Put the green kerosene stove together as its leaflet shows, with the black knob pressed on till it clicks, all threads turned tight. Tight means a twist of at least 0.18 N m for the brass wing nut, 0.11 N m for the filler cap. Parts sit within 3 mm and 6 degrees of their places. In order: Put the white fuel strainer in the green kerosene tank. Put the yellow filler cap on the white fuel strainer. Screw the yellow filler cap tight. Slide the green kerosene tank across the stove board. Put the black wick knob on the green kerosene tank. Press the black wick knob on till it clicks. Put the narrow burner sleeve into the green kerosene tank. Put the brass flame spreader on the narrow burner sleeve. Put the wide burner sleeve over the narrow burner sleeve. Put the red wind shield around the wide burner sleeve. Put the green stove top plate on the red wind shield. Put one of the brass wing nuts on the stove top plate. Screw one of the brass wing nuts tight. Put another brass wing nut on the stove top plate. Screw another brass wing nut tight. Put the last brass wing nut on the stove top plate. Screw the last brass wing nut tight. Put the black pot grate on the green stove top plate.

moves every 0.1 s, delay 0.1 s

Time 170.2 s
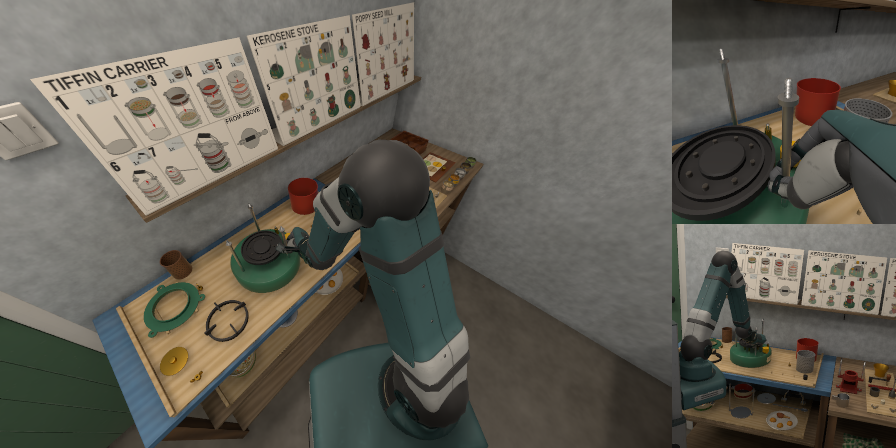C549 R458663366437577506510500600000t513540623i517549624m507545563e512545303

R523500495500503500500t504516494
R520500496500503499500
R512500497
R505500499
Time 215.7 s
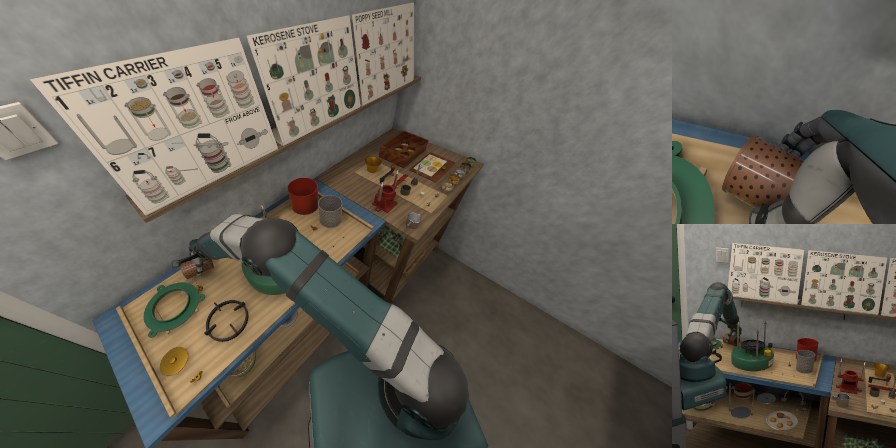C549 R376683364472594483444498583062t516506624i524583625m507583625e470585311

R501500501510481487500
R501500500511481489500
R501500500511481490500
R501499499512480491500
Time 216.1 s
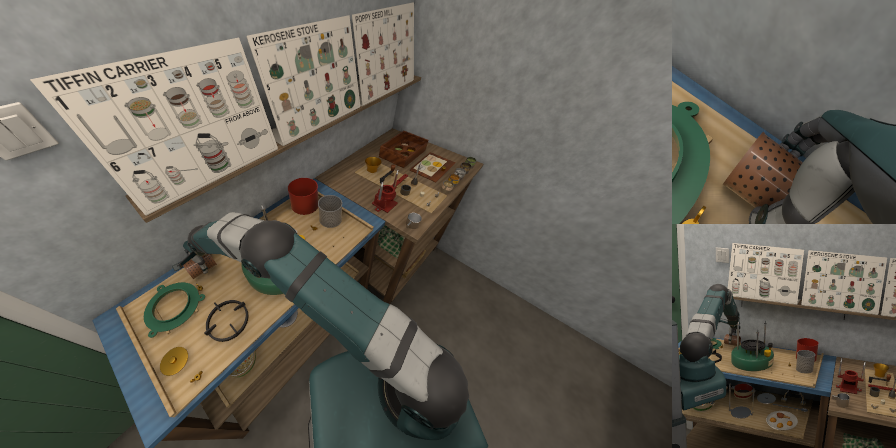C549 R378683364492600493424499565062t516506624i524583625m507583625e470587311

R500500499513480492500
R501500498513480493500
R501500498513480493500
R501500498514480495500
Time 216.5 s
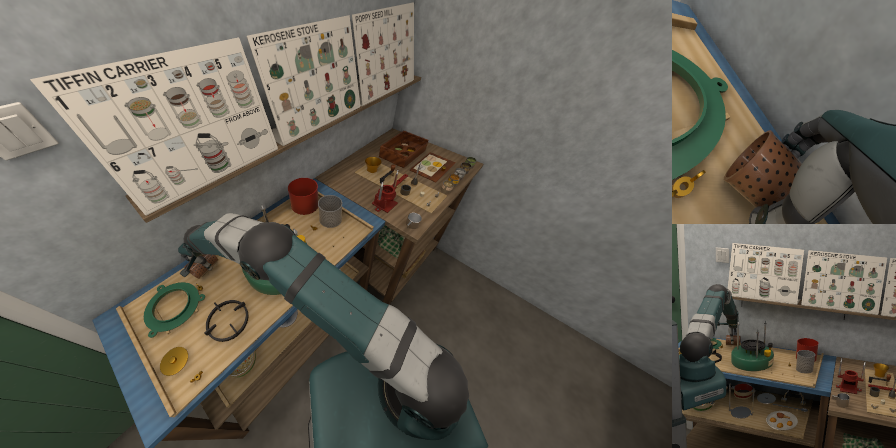C549 R378683365503599512408499539062t515506624i524583625m507583625e469586310

R501500498516481496500
R502500497516481497500
R502501497517482498500
R502502497518482498500
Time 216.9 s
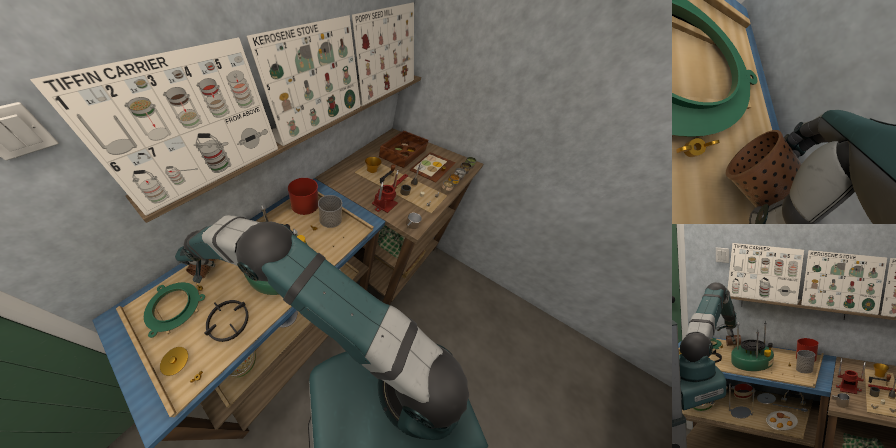C549 R379683364502594535401498512062t515506624i524583625m507583625e469584308

R502501498518483499500
R503501498519485500500
R503502497520485502500
R502503497520487503500
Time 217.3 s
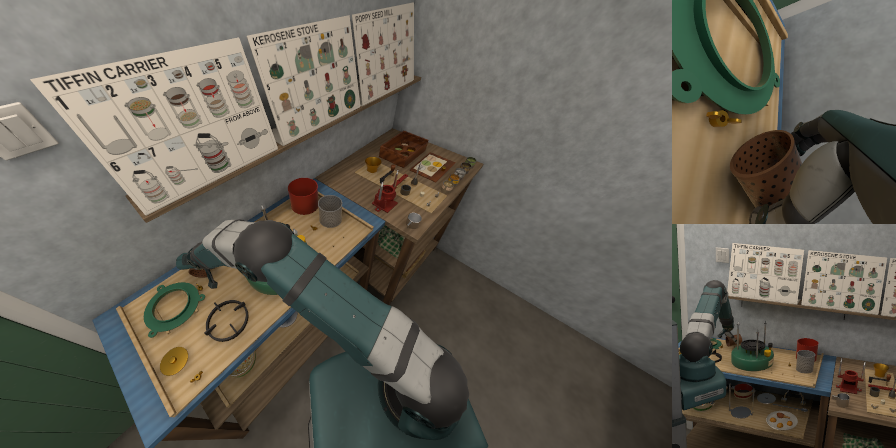C549 R379683364491580559401499487061t515506624i524583625m507583625e470581306

R502503498521488503500
R503503499520490504500
R502503499517493504500
R501502499510496503500
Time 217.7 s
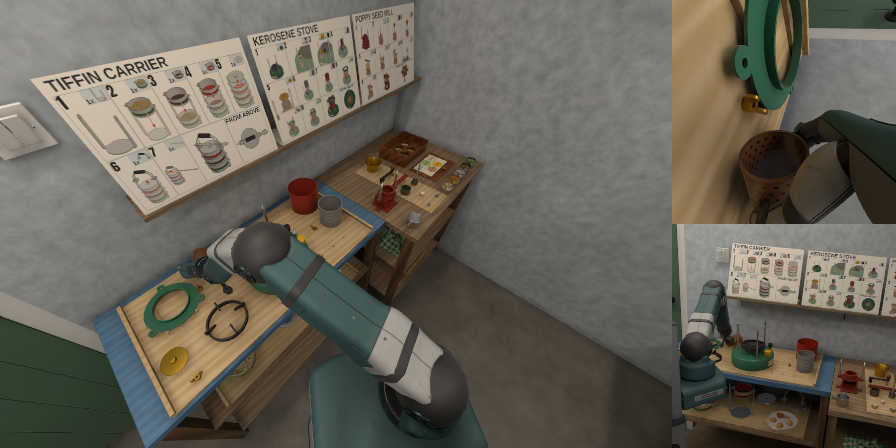C549 R379684364476560577404500471061t515507624i524582625m507583625e469583306

hold
hold
Rt500506500i499498500m500497500
Rt500502500i500499500m500499500
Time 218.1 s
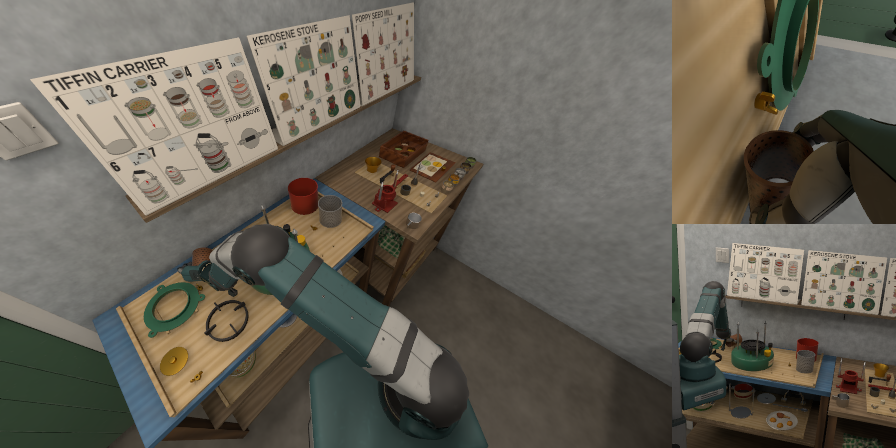C549 R379684364473555579405500468061t515507624i524582625m507583625e468583306

Rt500499500i500501500m500501500
Rt500497500i500503500m500503500
Rt500495500i500505500m500505500
Rt500493500i500509500m500508500
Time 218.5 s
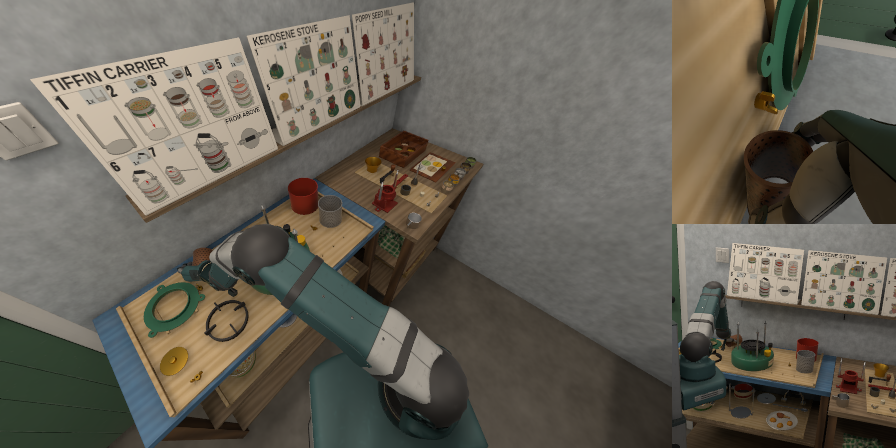C549 R379684364473555579405500468067t515504624i524585625m507586625e468583306

Rt500497500m500506500
hold
Rt500502500
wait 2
R503500494500499500500
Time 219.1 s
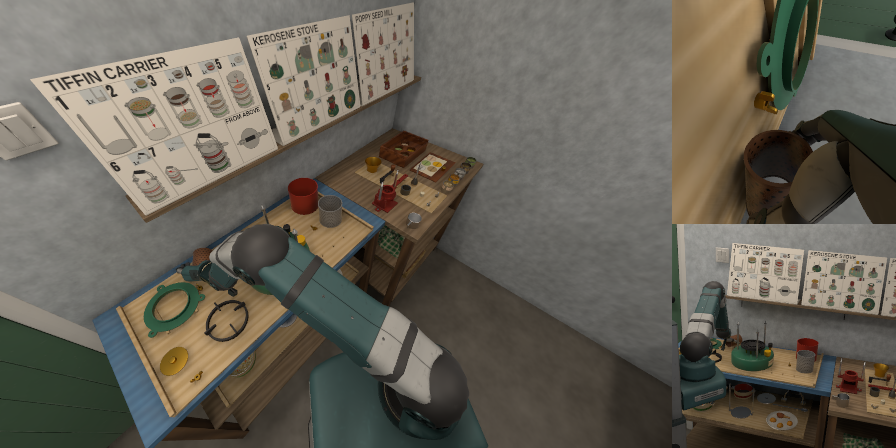C549 R379684364473555579405500468076t515501624i524592625m507592625e468583306

R504500487
R505500484500498500500
R505500486
R503500491500499500500
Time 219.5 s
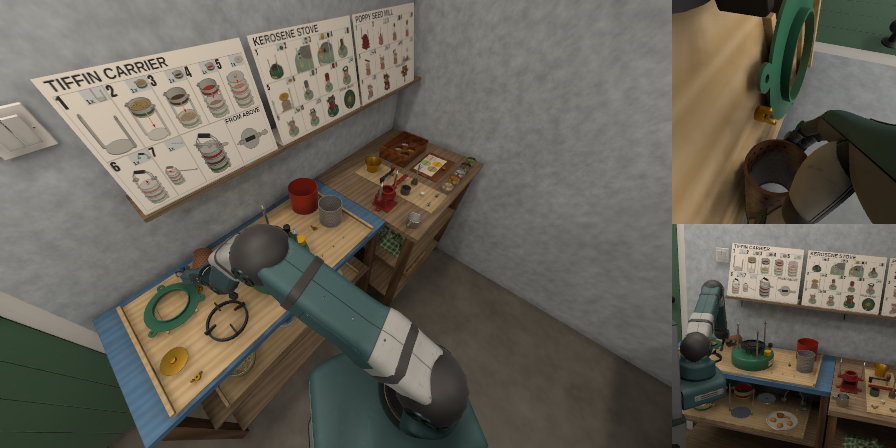C549 R381684359472555579406500466075t515502624i524592625m507592625e469581304

R501500497
hold
hold
Rt500507500i500495500m500495500
hold
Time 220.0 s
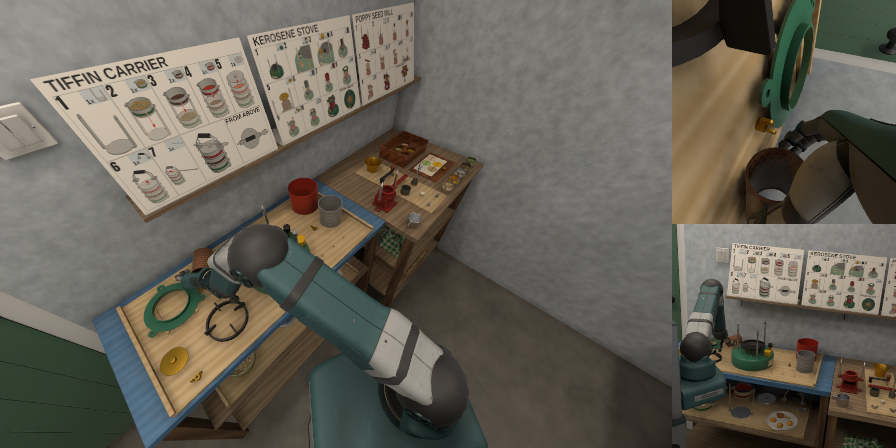C549 R381684357471555579406500466075t515502624i524592625m507592625e469580304

Ri500495500m500495500
Rt500506500i500495500m500495500
Ri500495500m500495500
Rt499500500i500495500m499500500
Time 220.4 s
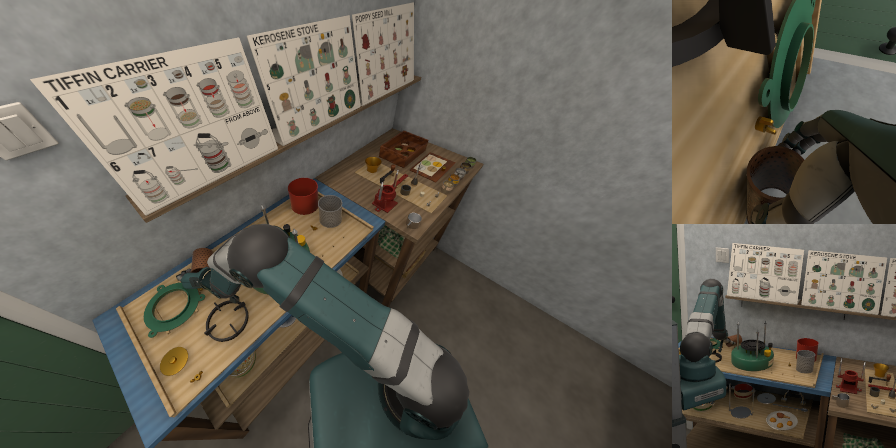C549 R381684357471555579406500466062t516508624i524585625m507586625e469580304

Rt500507500i499497500m500497500
Rt500516499i499494500m500494499
Rt501523498i499492500m500490499
Ri499491500
Ri499489499m500489498
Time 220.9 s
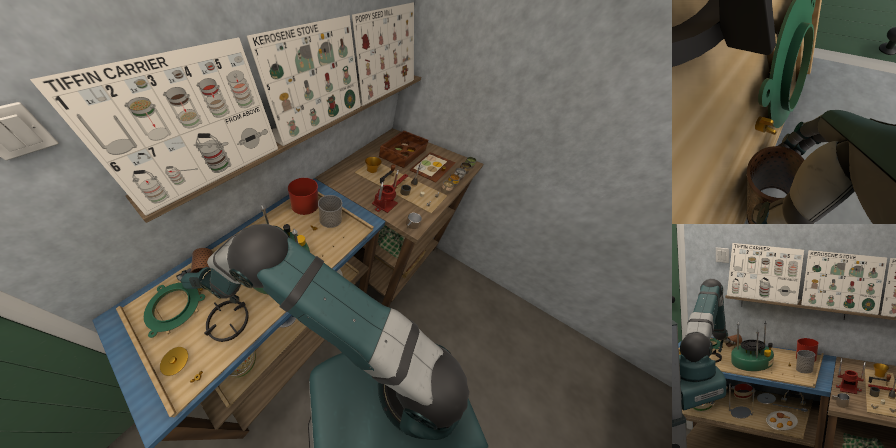C549 R381684357471555579406500466060t515511624i524585626m506585625e469581304

hold
hold
R500489500
R500477500
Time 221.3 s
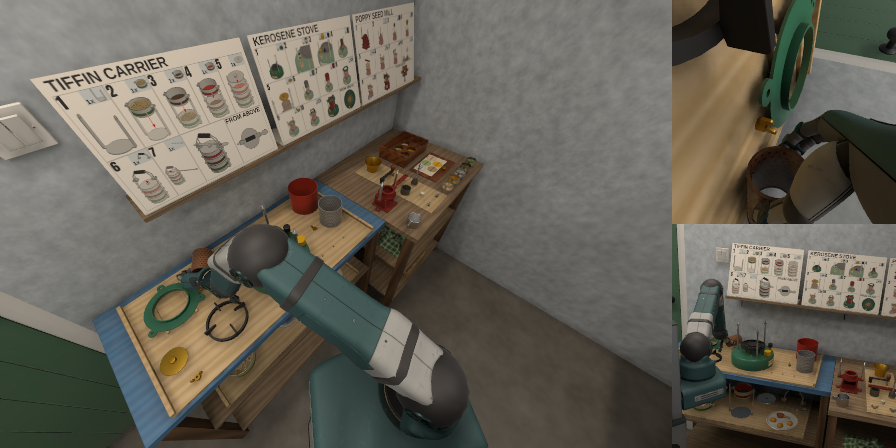C549 R382683357471555579406500466059t515510624i524584625m506585625e469579303

R500470500
R502468500499501500500
R506467503495504502500
R513466506489508504500
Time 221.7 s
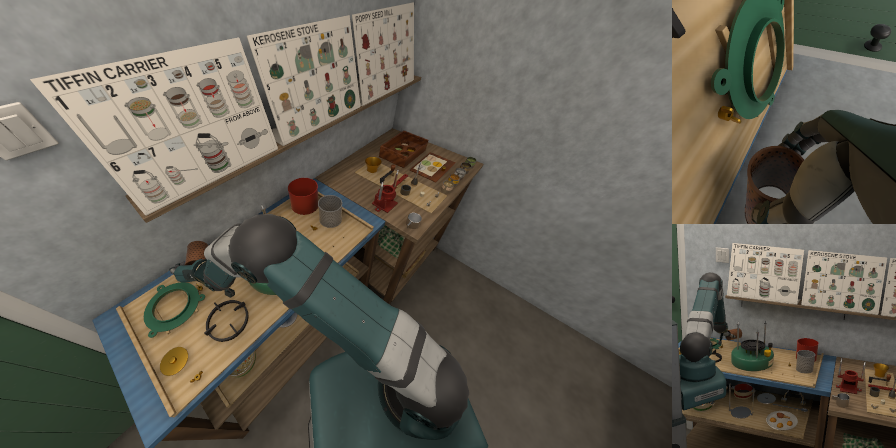C549 R382669358472557578405498468059t515510624i524584625m506585625e474570301

R522466509481514507500t502521497
R529466512475519510500
R533466515472523512500
R534467516472524513500
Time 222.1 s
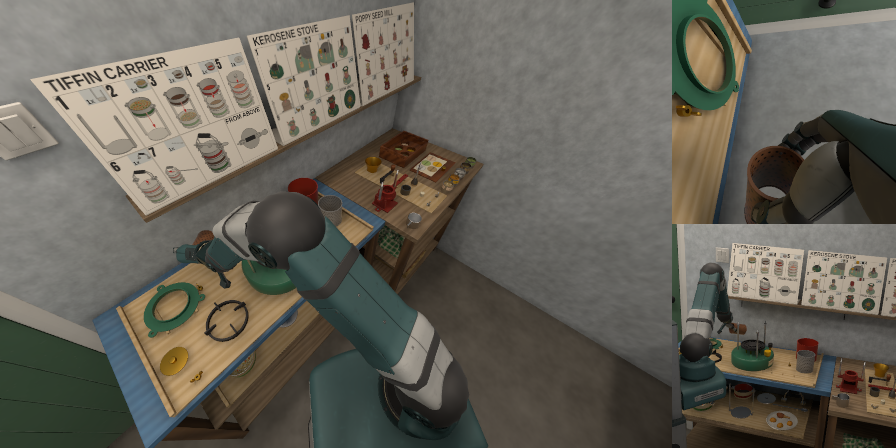C549 R394656362481577561402479497059t516510624i524584625m506585625e485558300

R534467516473524513500
R535468516473525513500
R536468516473526514500
R536468516474527514500
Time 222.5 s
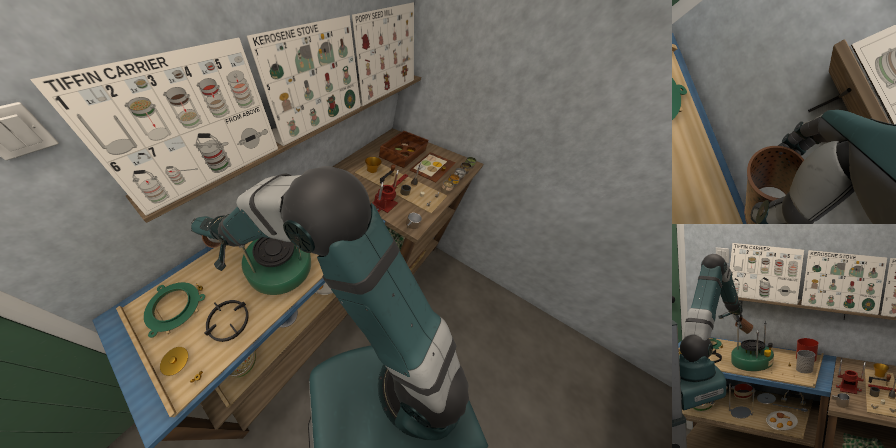C549 R408643367481593533415468542059t516510624i524584625m506585625e498548298

R537469516475527515500
R538472515476527515500
R540481511477528515500
R542492507478528516500
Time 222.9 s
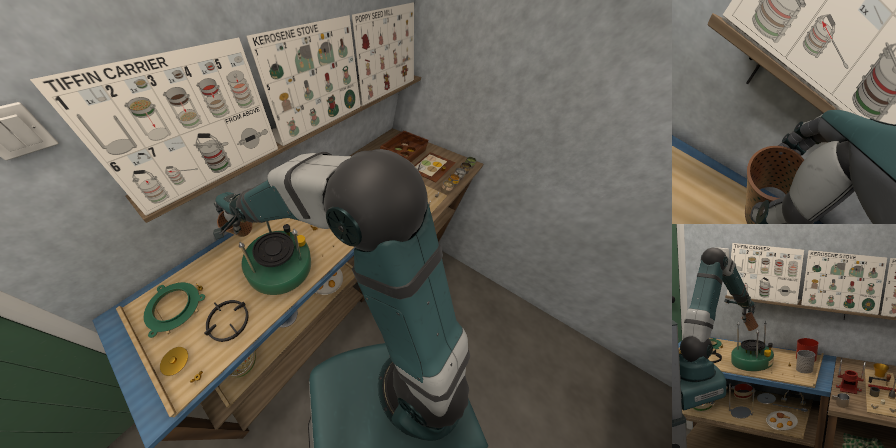C549 R423632371469595509447475581059t516510624i524584625m506585625e510542294

R545507502478529516500
R547519497479528516500
R543524495482525514500
R536524494486520511500
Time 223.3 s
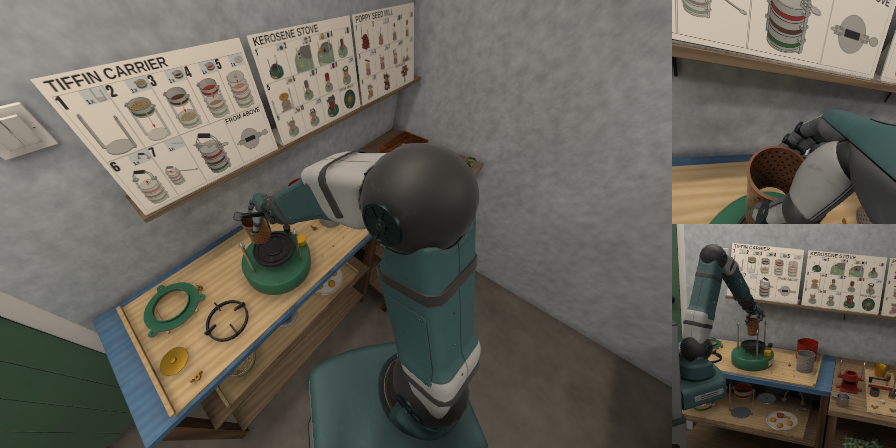C549 R440637369449586498488495599059t516510624i524584625m506585625e517539291

R523522497492513507500
R510519499
R503512501499501500500
hold
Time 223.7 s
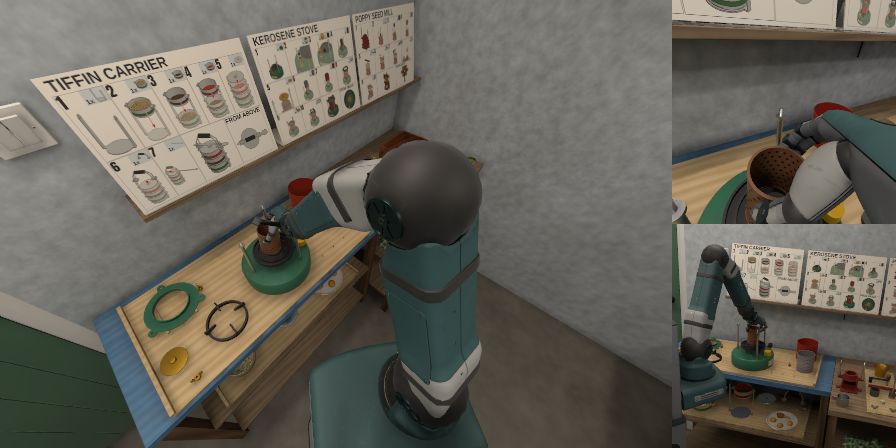C549 R446645368443582498499502600059t516510624i524584625m506585625e517539293

hold
Rt500521498
hold
R500499498503496497500
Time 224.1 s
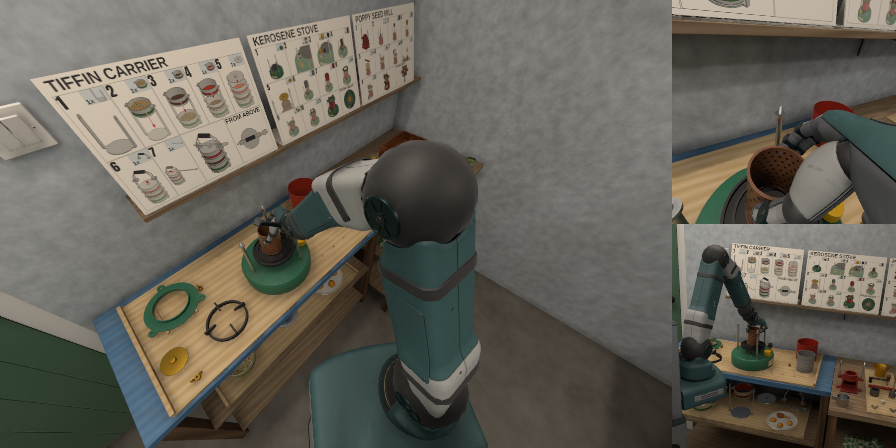C549 R446645369443582498499502600059t515510624i524584625m506585625e516539293

R500499497506493495500
hold
R499502499502498499500
R499505500
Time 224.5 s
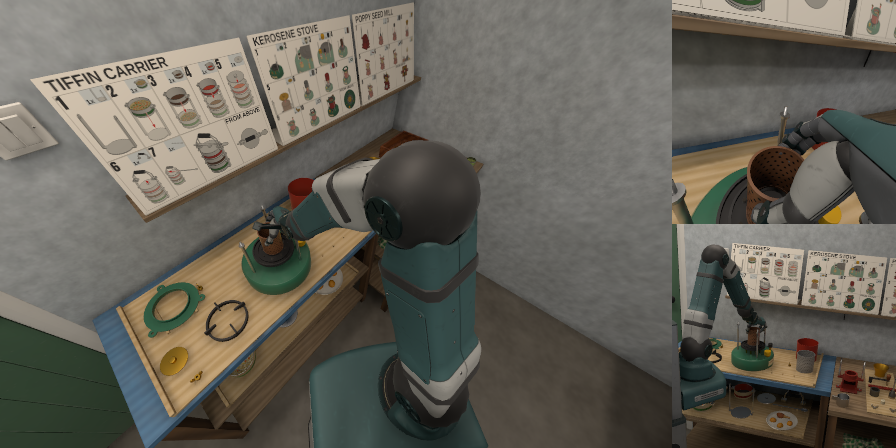C549 R446645368447585499493497600059t515510625i524584625m506585625e516539293

R500506500
R501507500
R501506500
R500504500
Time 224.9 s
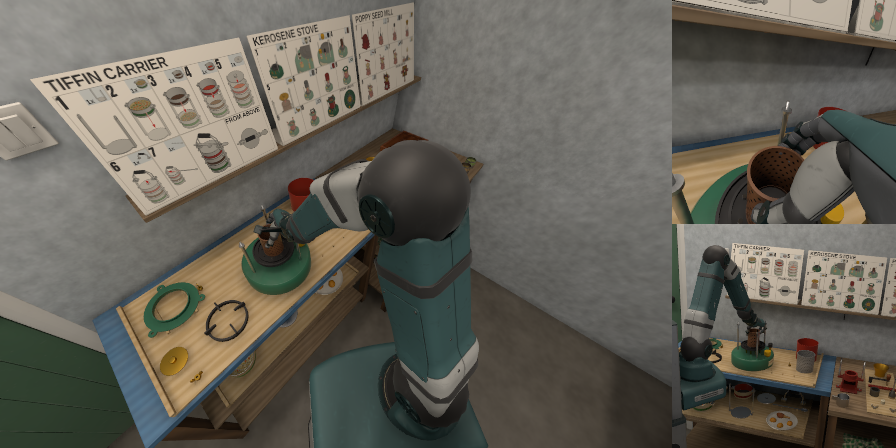C549 R446648368447585499492496600059t515510625i524584625m506585625e515540294

hold
hold
Rt501516498i499492500m500492499
Rt500505500i500497500m500497500
Rt500499500i500501500m500501500
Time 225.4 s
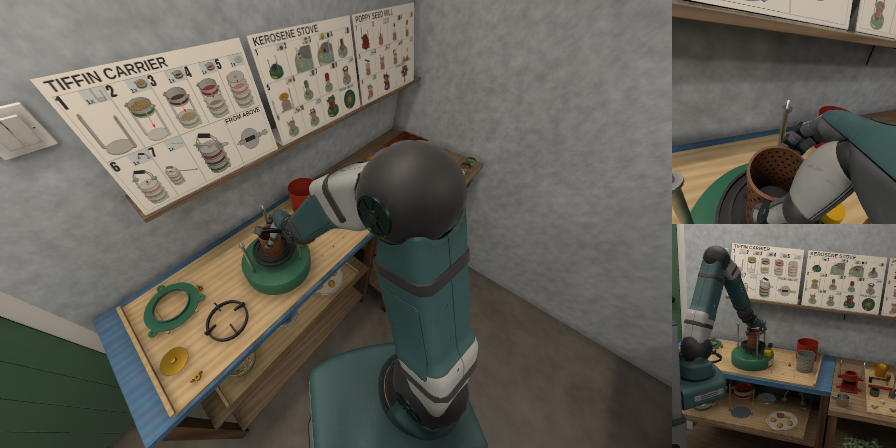C549 R446648368447585499492496600061t516509625i525585625m506586625e515540294

Rt500497500i500503500m500503500
Rt500495500i500505500m500505500
Rt500491500i499508500m500509500
Rt500493500i499506500m500505500
hold
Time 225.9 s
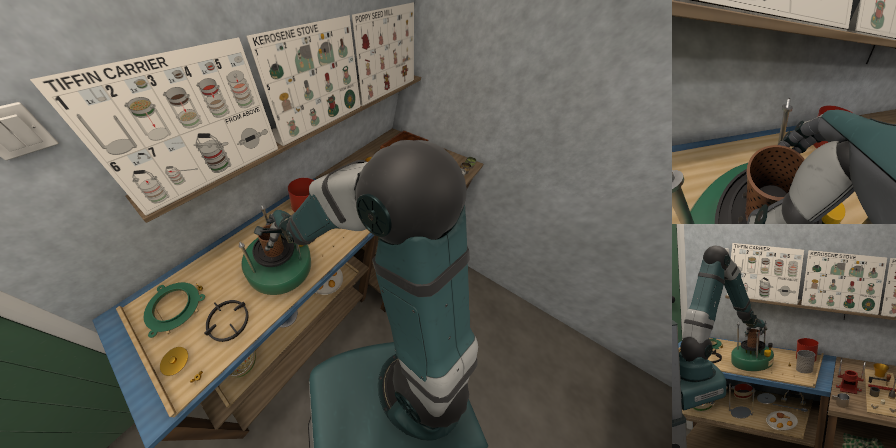C549 R446648368447585499492496600077t516501625i524593625m507593625e515540295

Rt500499500
hold
Rt500501500
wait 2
R500490500
R500480500
R501477499
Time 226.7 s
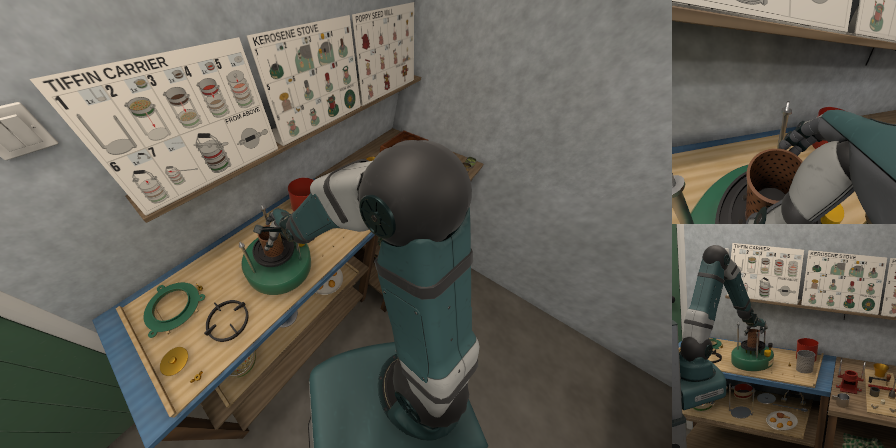C549 R446644368447585499492496600077t516501625i523593625m507593625e517539292

R501480500
R500487501
hold
hold
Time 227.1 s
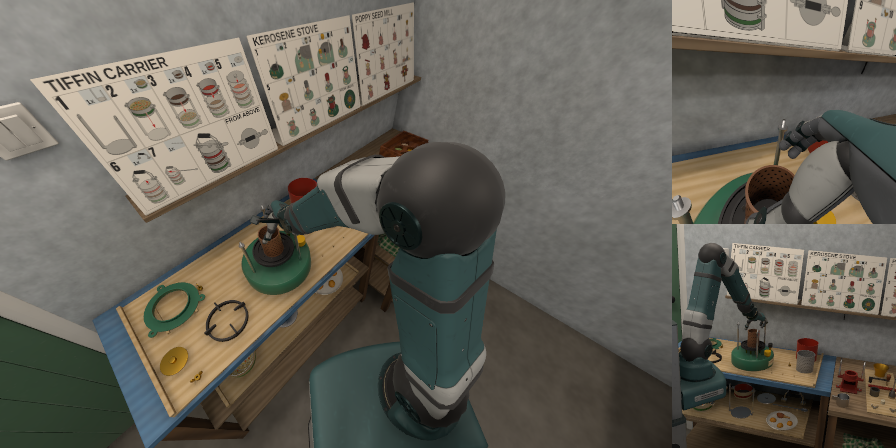C549 R446639368447585499492496600077t516501625i523593625m507593625e519538289

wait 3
Rt499498500i499502500m499494499
Rt500494500i497506500m498474491
Rt500490499i494510499m499459474
Rt500489498i493510498m500460460
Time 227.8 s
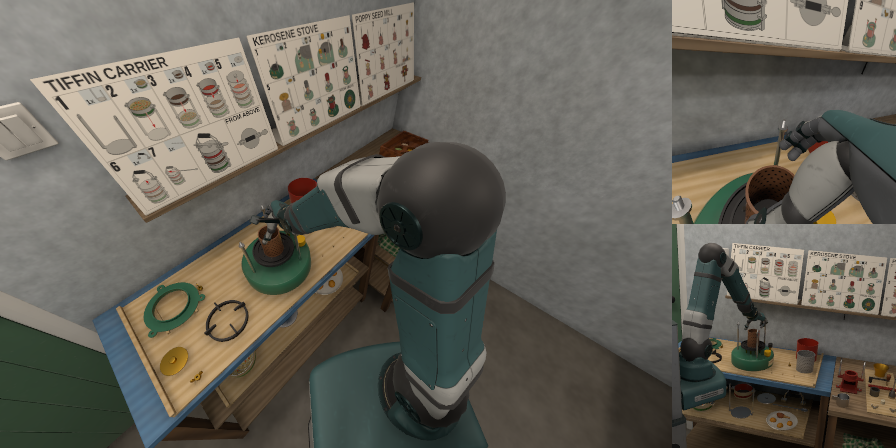C549 R446639368447585499492496600075t515497625i522598625m505576620e519538289

Ri497506499m500476462
Ri498503499m500491479
Ri498500500m501497492
Ri498500500m501500494
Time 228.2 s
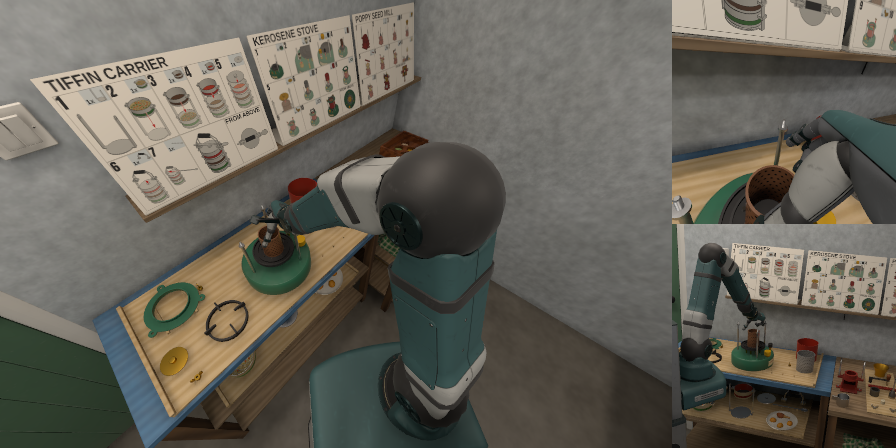C549 R446639368447585499492496600072t515488623i517606624m506544580e519538289

hold
hold
Rm500500499
hold
hold
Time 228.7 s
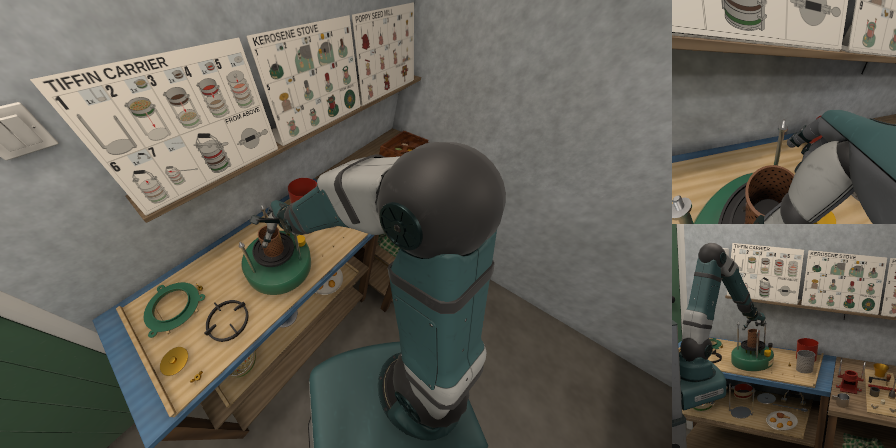C549 R446639368447585499492496600072t515488623i515606624m506544574e519538289

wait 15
R493492497500498500500t500511502i500494502
R484483493500497500500t500518502i500488502
R474474489499495500500i500488501
R467469485499493500500t500512500i500489500
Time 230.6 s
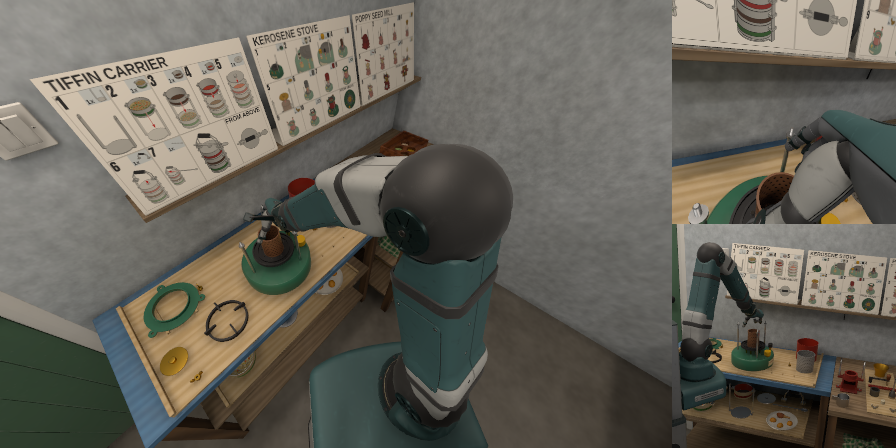C549 R440633365447585496488497599051t515503625i515594626m506544574e520537287

R462474477500491500500t500511500i500490500
R460487469500490501500t500513500i500488500
R463506464499490501500t500513500i500489500
R468523461499491500500t500510500i500490500
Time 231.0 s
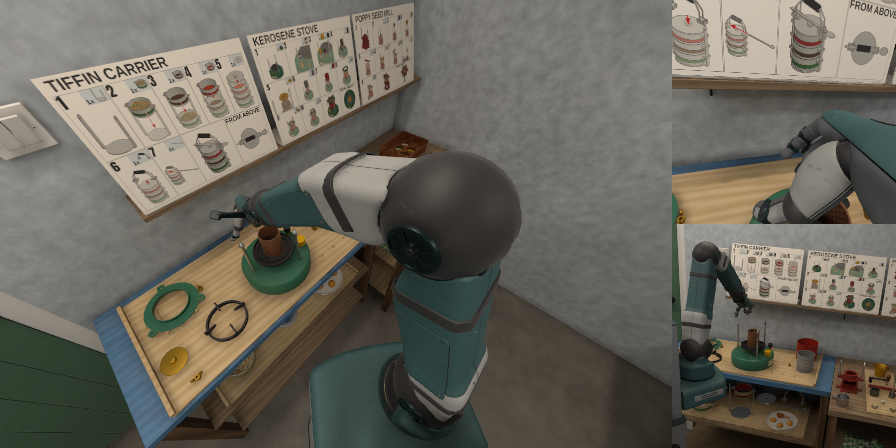C549 R425627354448585489475497597031t515517625i515581626m506544574e518537284

R473533459499491500500t500503500i500492500
R475536458499491501500t500502499i500494499m500500499
R477537459499491501500t500502500i500495500m500499500
R477536459499491500500t500504499i500494499
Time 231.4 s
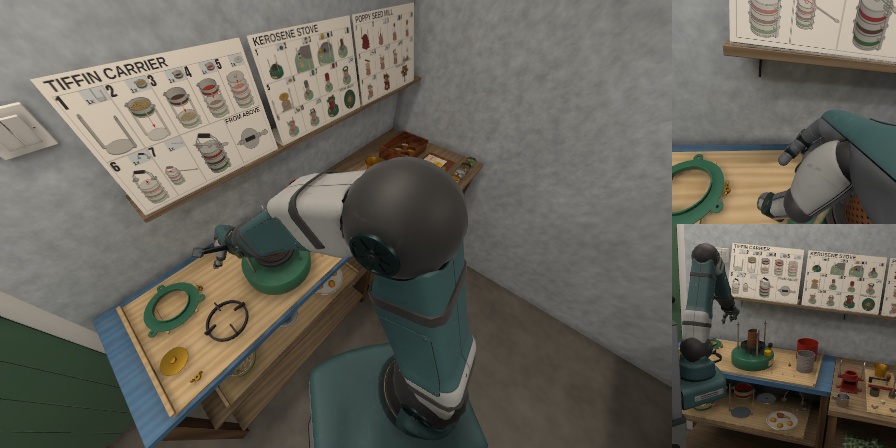C549 R414642337450584482463498593022t515521624i515573625m506544574e509540286

R476536459499491500500t501511498i501488498m500500497
R476536460499491501500t500503500i500497500m500501500
R477536460499491501500t501508499i501493499m500501498
R477536460499491500500t499495501i499506501m500500502
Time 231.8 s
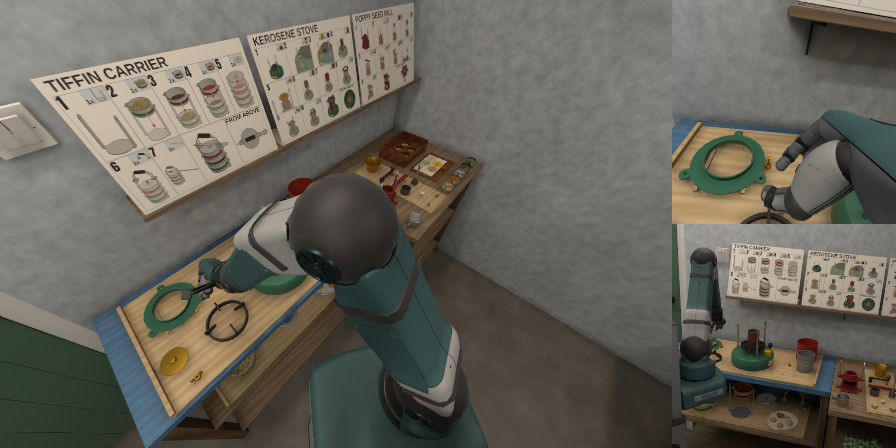C549 R405657320452584474451499587012t516528624i516566625m506544573e496546287

R477536459499491500500
R477535460499492501500i499506501
R478533462499492501500
R480530466499493500500t500499500
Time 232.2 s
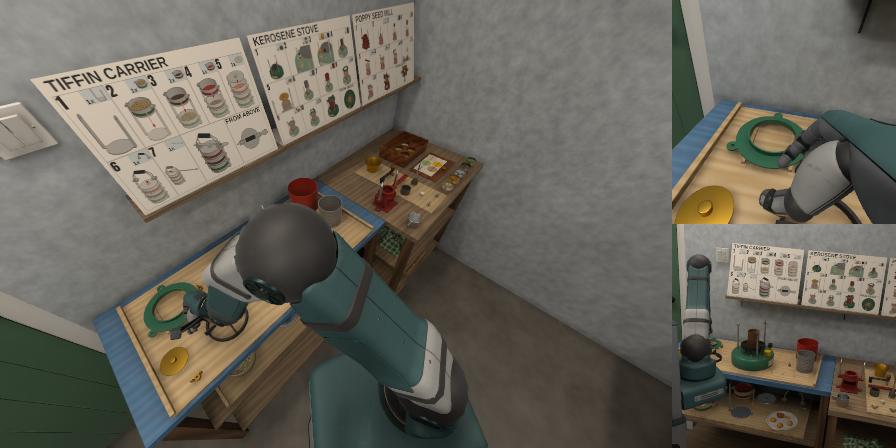C549 R396672304456584468441500581018t515524624i515570625m506543574e483555285

R485523473499495500500
R490516481500496501500
R495508490
hold
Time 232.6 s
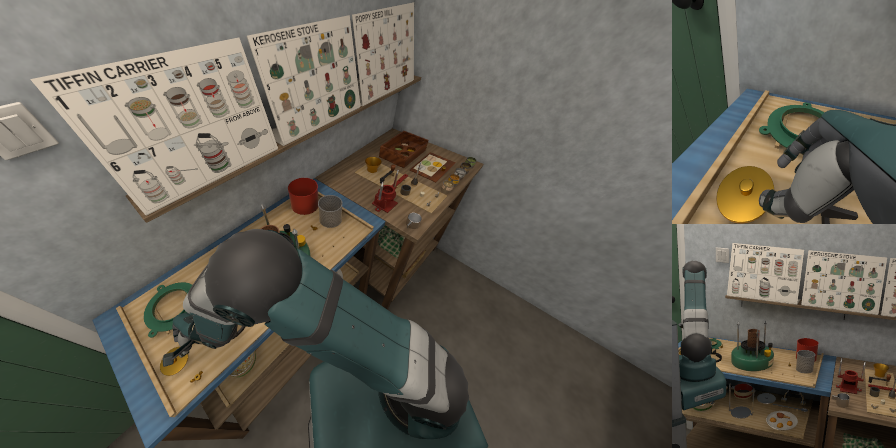C549 R391679296458584465436500577018t515524624i515570625m506543574e476560283

hold
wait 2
R494504495500499500500
R488508490500498499500
R486512488500497499500
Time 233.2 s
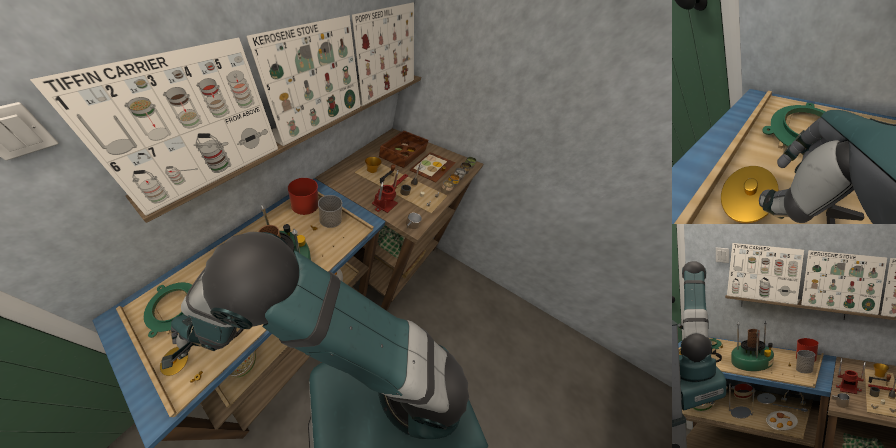C549 R389680294458584464435500576018t515524624i515570625m506543574e474562282

R487513489500498500500
R493513493
R498513497
R500508500500500500500
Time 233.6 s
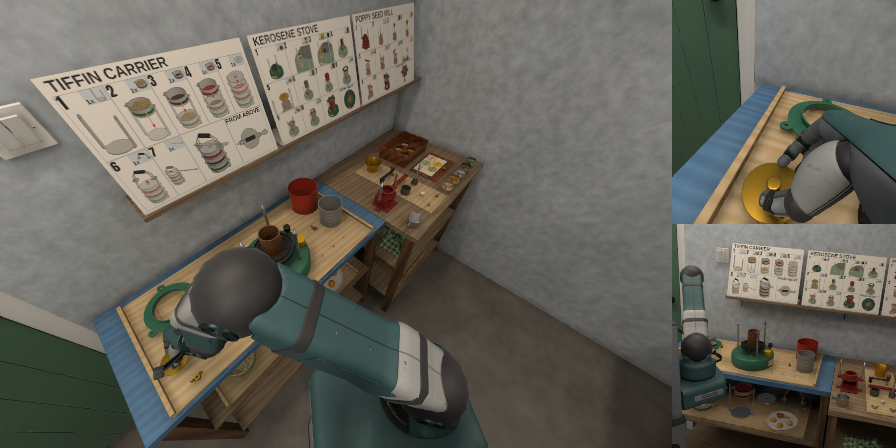C549 R385686290460584463433500574018t515524624i515570625m506543574e470567282

hold
hold
Rt500504500i500495500
hold
hold
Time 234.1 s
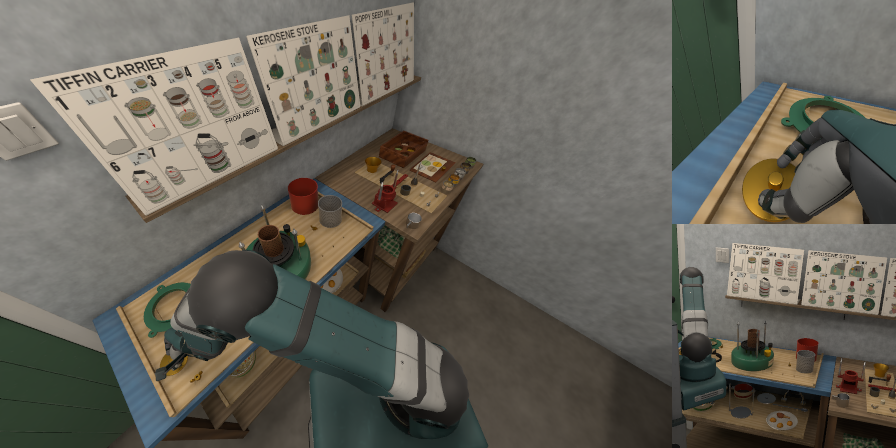C549 R385687290460584463433500574016t516525624i515569626m506543574e469567282

Rt499504500i500495500
Ri500495500
Rt499503500i500495500
Rt499504500i500494500
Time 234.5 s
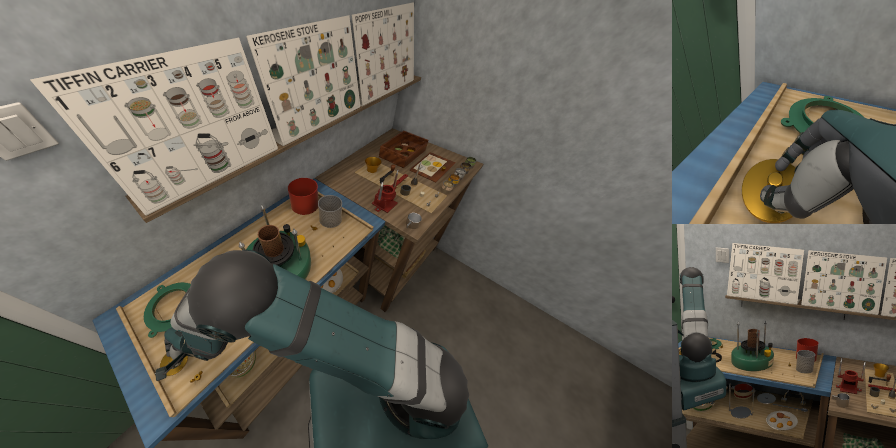C549 R385687290459584463433500574010t516529624i516564626m506543574e469567282

Ri500494500
Rt499499500i500493500
hold
Rt500507498i501493497
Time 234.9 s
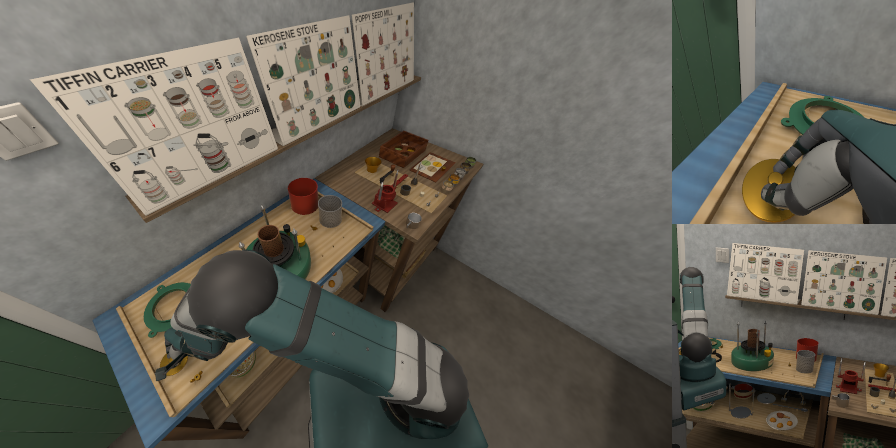C549 R385687290459584463433500574007t515529625i516559627m506543574e469567282

Rt501514496i502489495m500500497
Rt502519495i503485494
Rt501517495m500500497
Rm500500497
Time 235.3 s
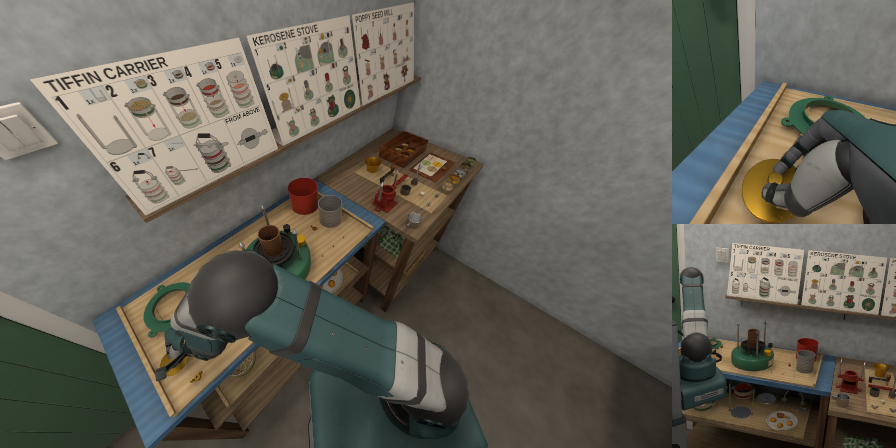C549 R385687290460584463433500574005t516531624i516558626m507544571e469567282

R500501500i502484494m500500497
Rm500500497
R500499500
R502490501m500500497
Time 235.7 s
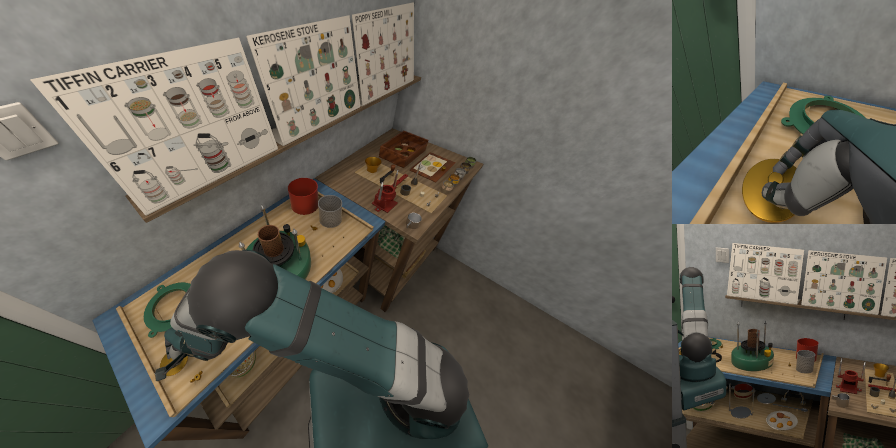C549 R385687290460584463433501574004t516531624i516558626m507544568e469567282

R506479504500501500500t501513496i502487495m500500497
R517472513500503500500t501508498i502491497m500500497
R529471522500505500500i501492497m500500497
R537471528500507500500t501509498i502490497m500501498
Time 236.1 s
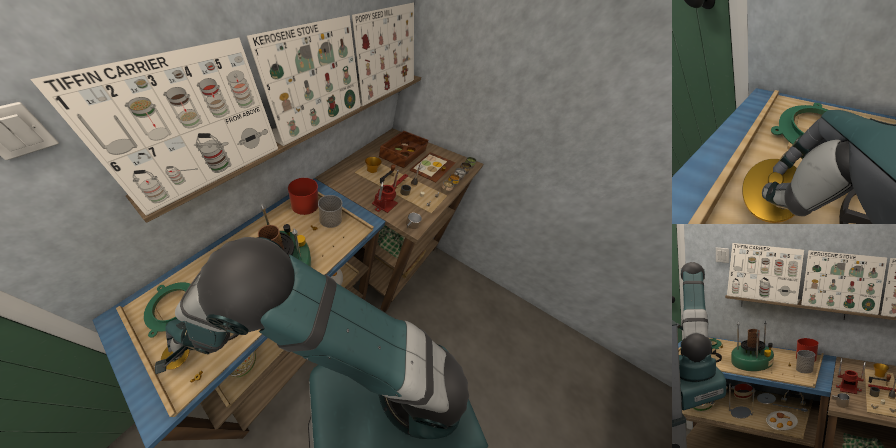C549 R392677295458584465436500577005t516531624i516559626m507544564e478558283

R540470530500508500500t501511497i502489496
R541470531500509500500t501513496i502487495m500501499
R541471531500509500500t501514496i502486495
R542471531500509499500t502516495i502485494
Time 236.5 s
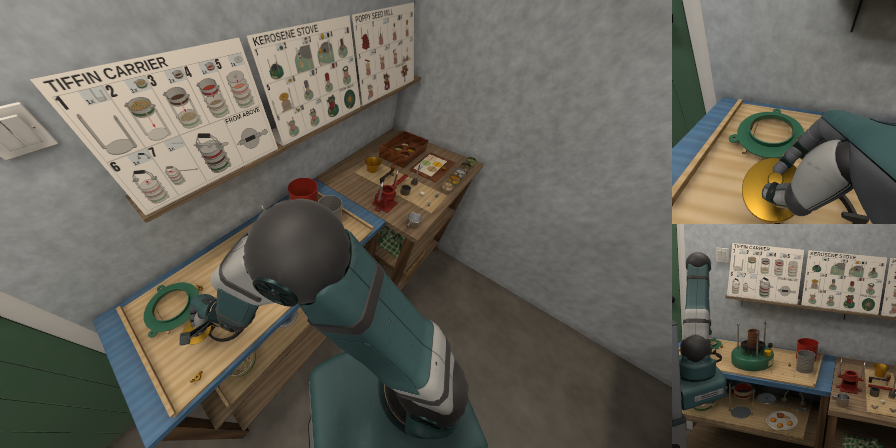C549 R408664308453583470446500584005t515531624i516558625m507545563e493547285

R542471531500510499500
R541470531500510500500
R541470532500511500500
R541470532500511499500
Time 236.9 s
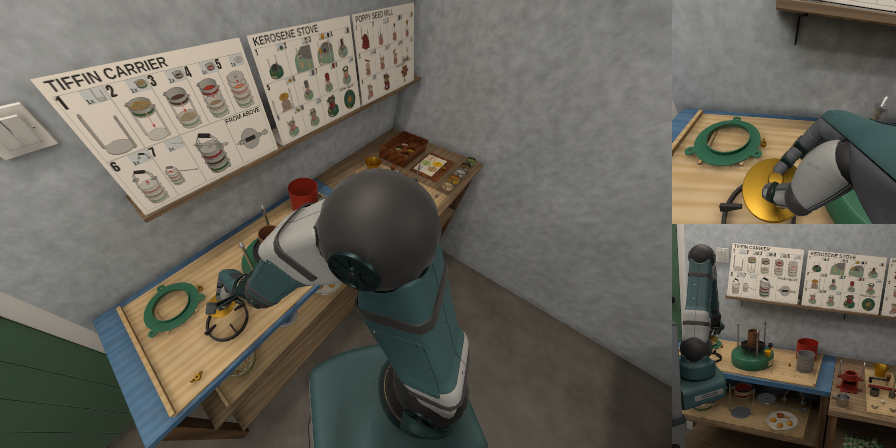C549 R425652321450583477459500591005t516531624i516558625m507545563e511538282

R541470532500511499500
R541471534500512499500
R539473536500513500500
R532477543500513500500
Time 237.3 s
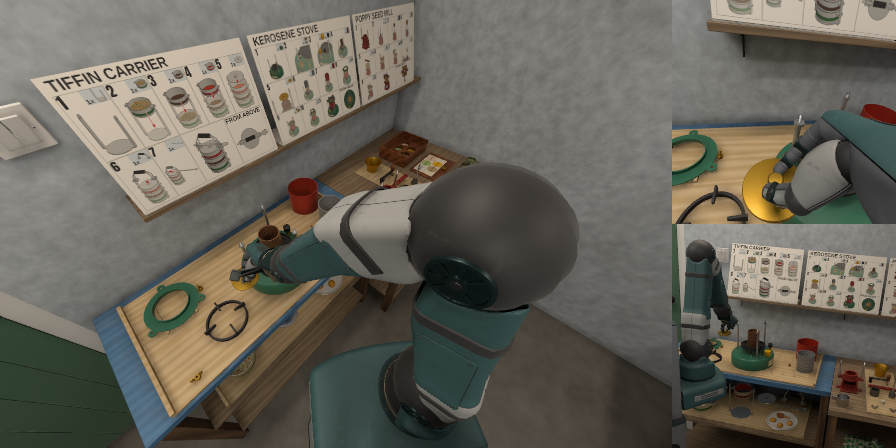C549 R441640335447583486475501597005t516531624i516558625m507545563e526534276

R523482551500512499500
R512488557501511499500
R504494558501509500500
R501499552500507500500
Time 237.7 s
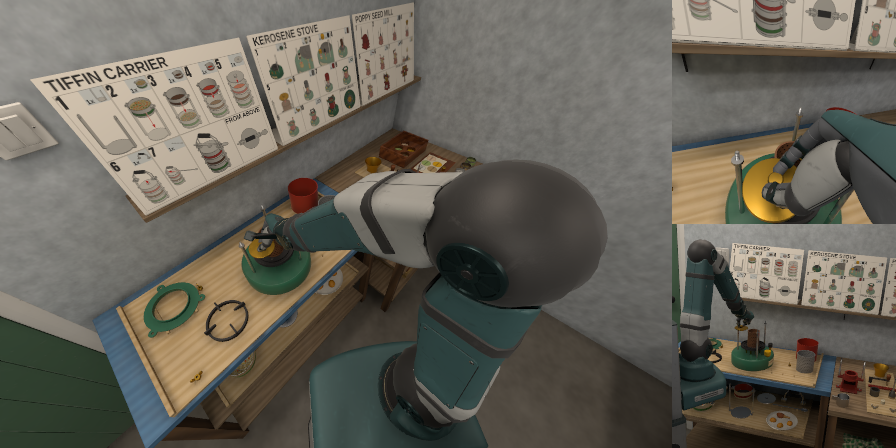C549 R446635356445584494491500600005t516531624i516558625m507545563e525535280

R500501543500506500500
R501507527
R501511513
R502509504
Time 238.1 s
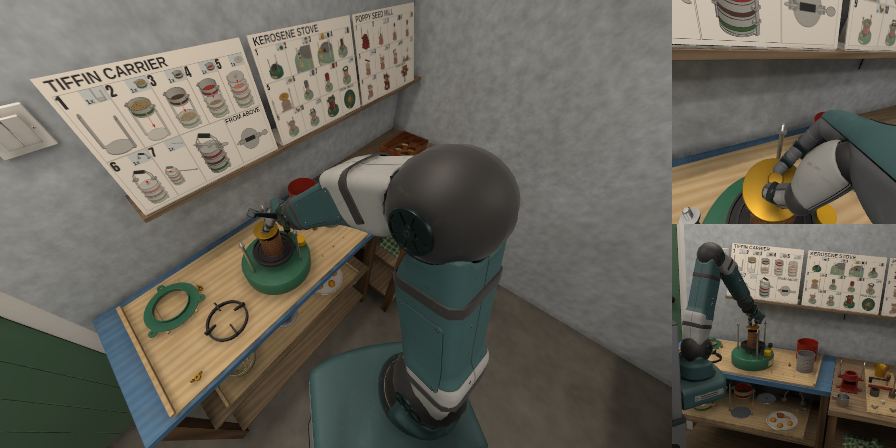C549 R445637368446584497496501600005t516531624i516558625m507545563e520537288

hold
hold
R501500501500500500500
hold
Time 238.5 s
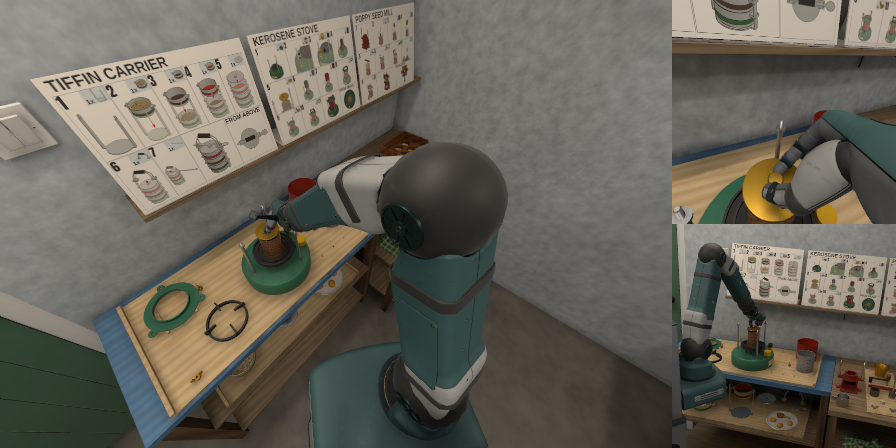C549 R446638368445584498496500600005t516531624i516558625m507545563e519538289

R501500501499502501500
R501500501497503501500
R501501501
R500502501
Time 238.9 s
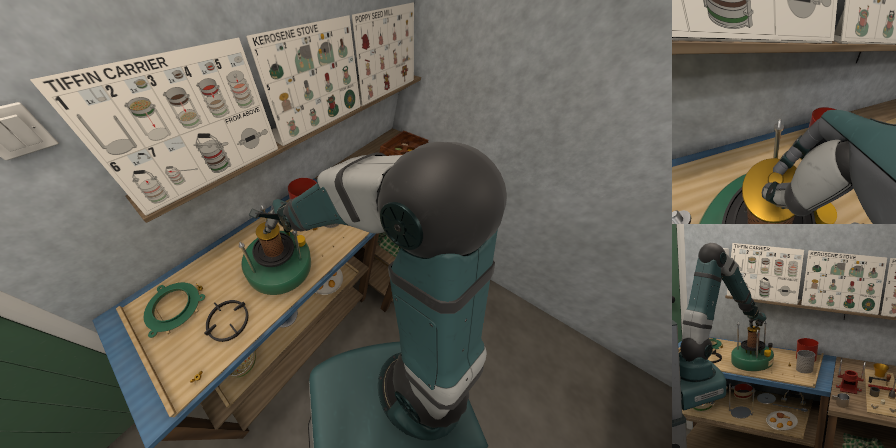C549 R446638369445583497499503600005t516531624i516558625m507545563e519538289

R500505500
R500507500
R500506500
hold
